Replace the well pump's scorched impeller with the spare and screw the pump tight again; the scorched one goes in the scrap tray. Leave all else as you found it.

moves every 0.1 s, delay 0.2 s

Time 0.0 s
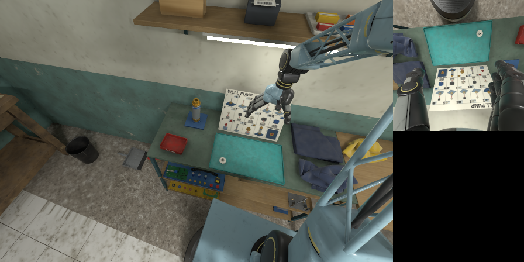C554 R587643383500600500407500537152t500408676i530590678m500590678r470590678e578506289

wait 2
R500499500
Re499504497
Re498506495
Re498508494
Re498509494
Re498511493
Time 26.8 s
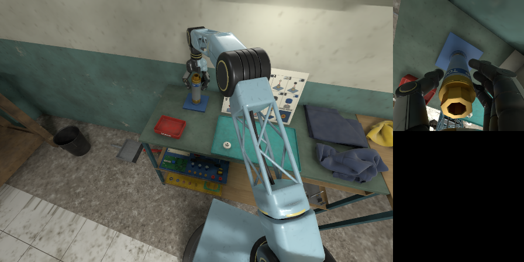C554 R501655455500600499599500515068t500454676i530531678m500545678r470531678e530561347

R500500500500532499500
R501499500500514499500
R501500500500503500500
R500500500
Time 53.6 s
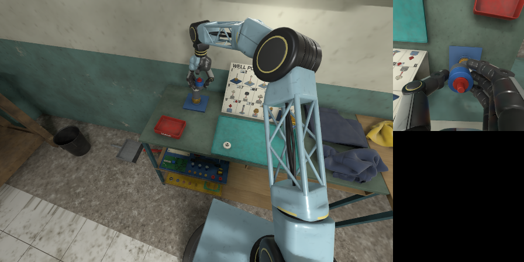C554 R507647444500600501403500523045t500468675i530526677m500537679r470527677e556547342

R539525453
R546525457
R550525462
R552525466
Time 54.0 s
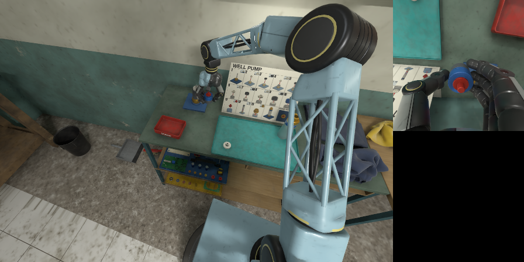C554 R521657424500600501403500523045t500468675i530526677m500537679r470527677e568534332

R552526470
R546529476
R537535482
R522537489
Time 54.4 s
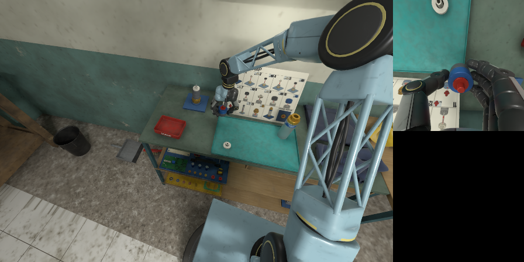C554 R541667410500600501403500523045t500468675i530526677m500537679r470527677e578529324

R511534494
R503524498
R501517499
R500508500
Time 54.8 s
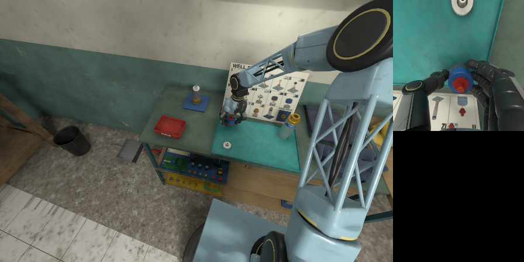C554 R552681405500600500403500523045t500468675i530526677m500537679r470527677e583532326

hold
hold
R500501500t500506499i500499500m500491498r500499500
Rt500502500i500499500m500496500
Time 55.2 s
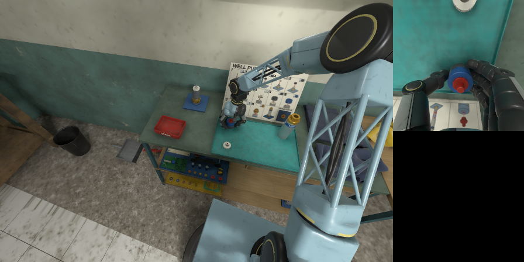C554 R552686405500600500403500523045t500468675i530526677m500536678r470527677e583534329

Rt500499500i500501500m500501500r500501500
hold
Rt500499500i500502500m500501500r500502500
Rt500499500i500502500m500501500r500502500
Rt500497500i500504500m500503500r500504500
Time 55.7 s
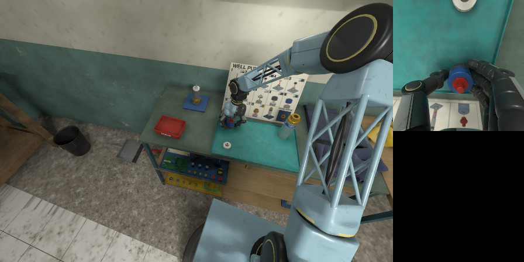C554 R552686405500600500403500523048t500466675i530526677m500538679r470528677e583534329

Rt500493500i500509501m500507500r500509501
Rt500489500i500514501m500511499r500512501
Ri500513501m500512499r500512501
hold
Rm500501500
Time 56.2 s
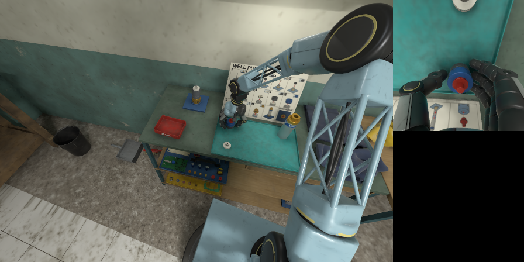C554 R552686405500600500403500523055t500463675i530532677m500541678r470533677e583534329

R500494500i500502500m500496500
R500486500m500495501
R500471500m500495500
R500457499
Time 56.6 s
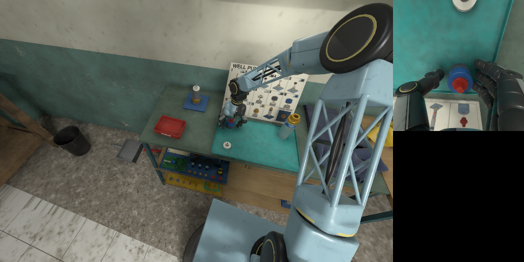C554 R552686405500600500403500523070t500455675i530543678m500549678r470543678e583534328

R496447502
R490445505
R477454512m500499500
R462466520
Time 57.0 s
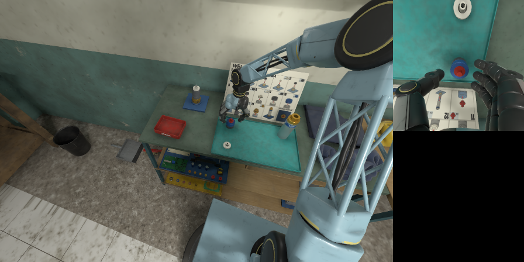C554 R552670405500600501403500523066t500455675i530543678m500544678r470543678e583527321

R449477528
R443483534e476518526
R444485539
R447485544
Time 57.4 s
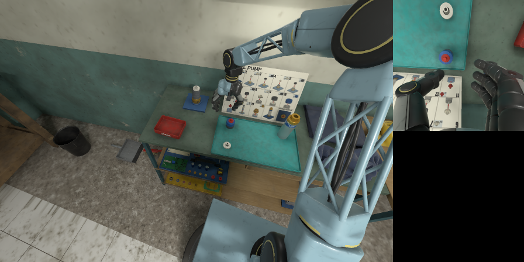C554 R538654412500600501403500523066t500455675i530543678m500544678r470543678e576525320

R453485548
R460485551
R467487551
R472489548
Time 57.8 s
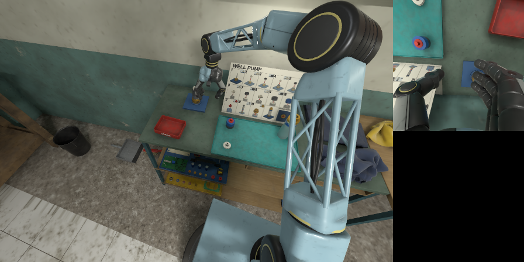C554 R517648429500600500403500523066t500455675i530543678m500544678r470543678e565536333

R477494543
R483505533
R489518523
R495529512
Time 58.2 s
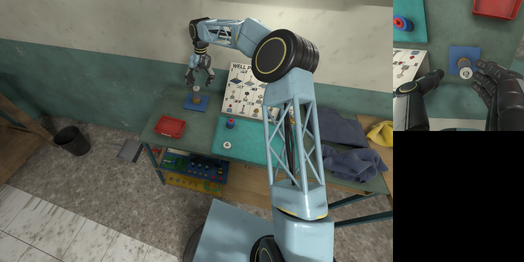C554 R504643448500600499403500523066t500455675i530543678m500544678r470543678e553553346

R500532504
R501527500
R501517499
R500507500
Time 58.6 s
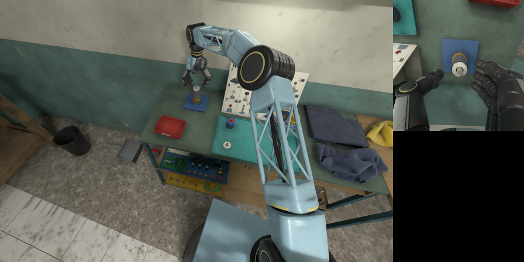C554 R501653455500600500403500523066t500455675i530543678m500544678r470543678e549563351

hold
hold
hold
R500505501i500499500r500499500
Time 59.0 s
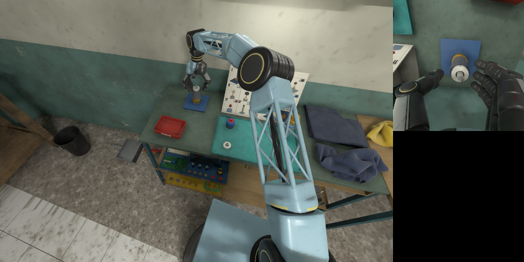C554 R501658455500600500403500523066t500455675i530543678m500544678r470543678e549564352

R500510501t500504500i500496500m500496500r500496500
R500512501t500507500i500492500m500493500r500492500
R500509500t500511500i500490500m500489500r500490500
Rt500511500i500489500m500488500r500490500
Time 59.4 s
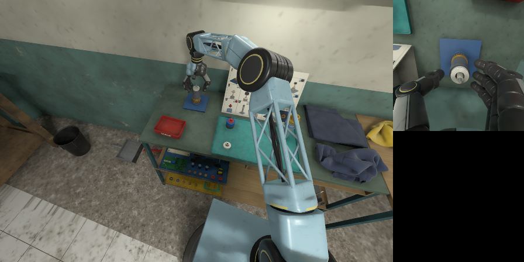C554 R501660455500600500403500523063t500456675i530541678m500542678r470541678e549565352

Rt500503500i500499500m500499500r500499500
R500500500t500503499i500499499m500499499r500499499
Rt500506498i500499499m500497499r500499499
hold
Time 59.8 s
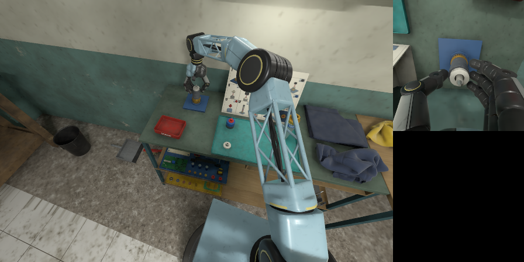C554 R501662455500600500403500523048t500465675i530533678m500536678r470533678e549565353

Rt500508499i500496500m500494500r500496500
Ri500496500m500493499r500496500
Rm500492499r500496500
Rt500507499i500497500m500490499r500497500
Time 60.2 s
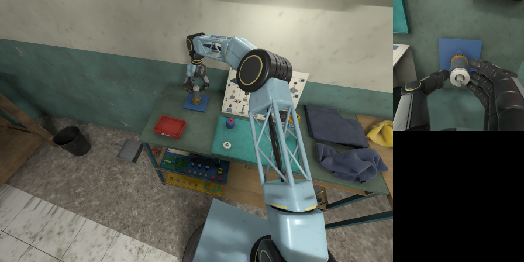C554 R501662455500600500403500523046t500467675i530530677m500536678r470531677e549566353

Ri500497500r500497500
Rm500489499
Rt500508499m500489498r500498500
R500499500t500507499
R500493500t500506499m500491498
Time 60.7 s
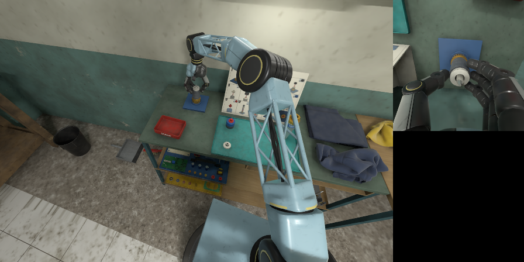C554 R501662455500600500403500523045t500468675i530526677m500536679r470526677e549565353

R500486500t500505499i500501500r500501500
R500479499t500504499m500492498
R500476500t500503499r500502500
R500470500i500501500
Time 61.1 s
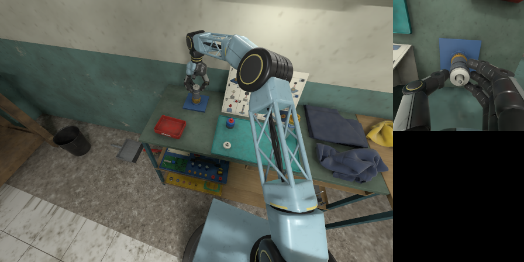C554 R501658455500600500403500523045t500468676i530526677m500536679r470526677e549565352

R501465499m500492499
R504463495t500505499m500491499
R509467491t500507499i500499500r500499500
R517481482m500491498e519475487
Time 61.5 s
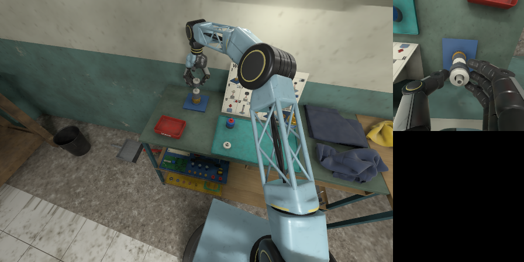C554 R501646455500600501403500523046t500467676i530527677m500536679r470527677e548561350

R524495475
R533507466t500506498
R538513459t500505498i500501500m500492498
R542516455t500504499r500501500
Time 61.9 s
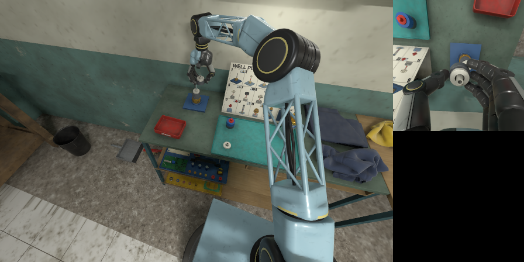C554 R509640447500600501403500523045t500468676i530526677m500536679r470526677e555550344

R545517455t500503499
R547518458t500504499m500491498
R549518459t500505499
R551518462t500506499i500499500r500499500
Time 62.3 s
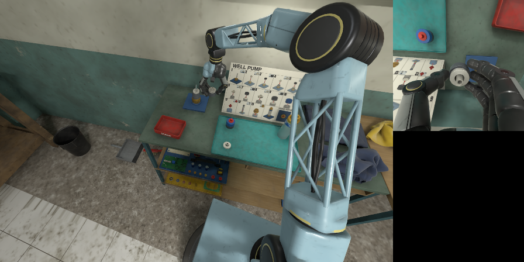C554 R526647429500600501403500523045t500467676i530527677m500536679r470527677e568535332

R552518464t500507498m500491498
R554519467
R555519470
R557518473
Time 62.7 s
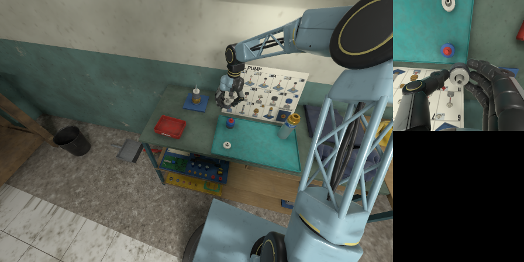C554 R546654414500600501403500523045t500467676i530526677m500536679r470527677e579526321

R558518475e528496485
R555522476e528500489
R549526479t500505499
R537534484
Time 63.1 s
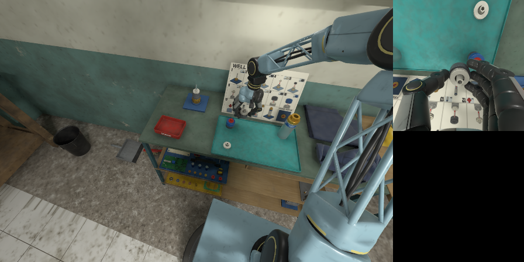C554 R570662403500600501403500523045t500468675i530526677m500536679r470526677e590523314

R526540490
R513540495
R506534498
R500523499
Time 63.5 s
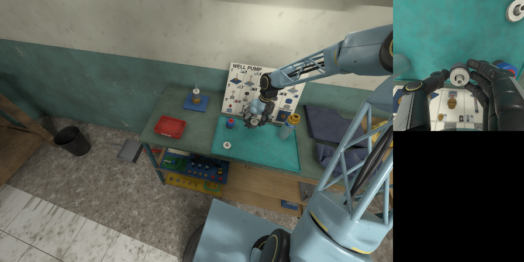C554 R583675398500600500403499523045t500467676i530526677m500536679r470526677e598526314

R500515499
R500507500
hold
hold
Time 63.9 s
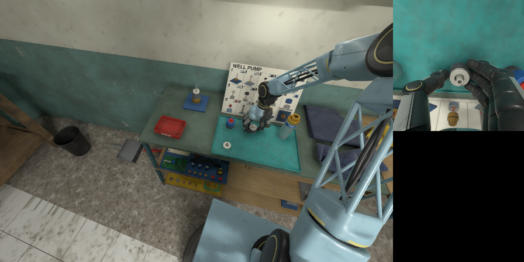C554 R585686397500600500403500523045t500467676i530526677m500536678r470526677e600531319

hold
Rt500503499m500496499
R500501500t500501500m500499500
Rt500499500i500501500m500501500r500501500
hold
Rt500499500i500502500m500501500r500502500
Rt500498500i500502500m500501500r500502500
Rt500494500i500506500m500505500r500506500
Rt500490500i500512501m500510500r500512501
Rt500489500i500514501m500514500r500514501
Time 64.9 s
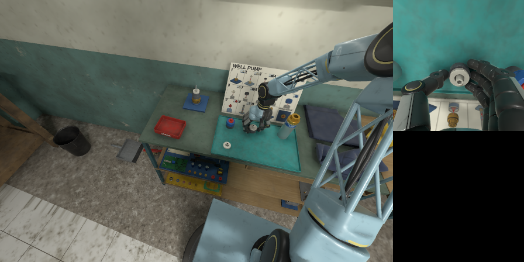C554 R584686397500600500403500523048t500466676i530527677m500537678r470527677e600532320

Rt500493500m500514499
Rt500496500i500506500m500511499r500506500
Ri500503500m500504500r500503500
R500495500m500496500
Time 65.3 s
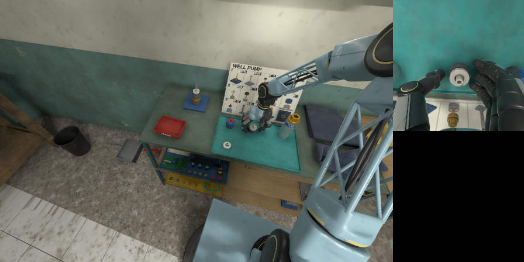C554 R584686397500600500403500523066t500457676i530539678m500546678r470539678e600532320

R500487500m500493501
R500473500m500493500
R499460500m500494500
R493453502
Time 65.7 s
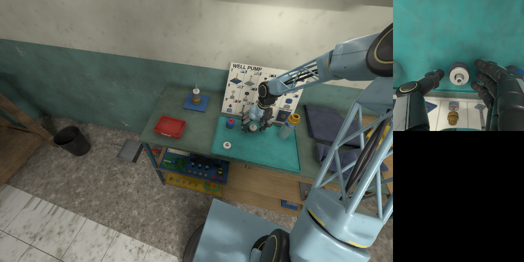C554 R584684397500600500403500523072t500455676i530543678m500550678r470543678e599531319

R483454507
R469462513
R454472520
R444479524
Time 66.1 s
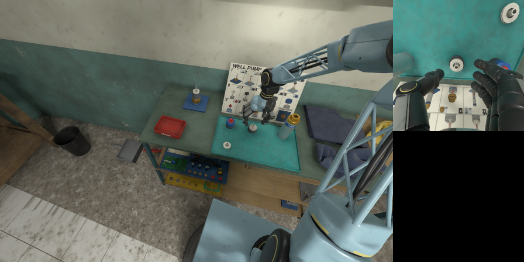C554 R581667398500600501403500523066t500455676i530543678m500544678r470543678e596523311

R440483526
R441483527
R442483530
R444483533
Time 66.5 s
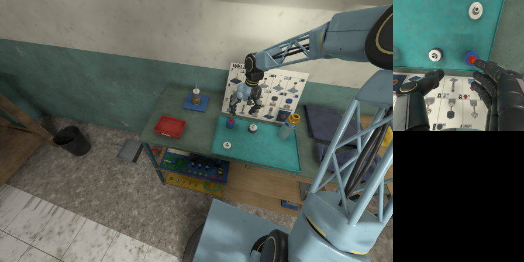C554 R561657407500600500403500523066t500455676i530543678m500544678r470543678e587523314

R445483536
R447483538
R449483541
R452483544
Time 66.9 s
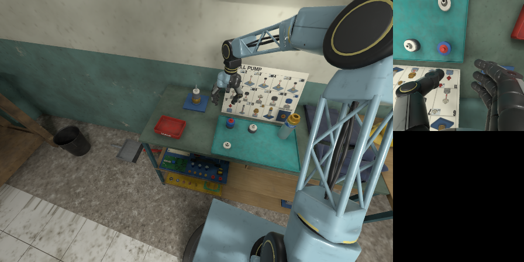C554 R538650420500600500403500523066t500455676i530543678m500544678r470543678e576528324

R454483546
R457484546
R459486543
R466495537
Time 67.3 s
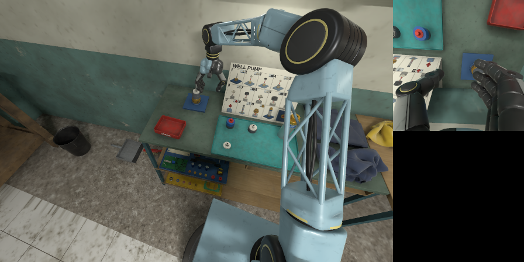C554 R517643437500600500403500523066t500455676i530543678m500544678r470543678e563540337

R475508528
R486526518
R494541509e498522512
R498546503
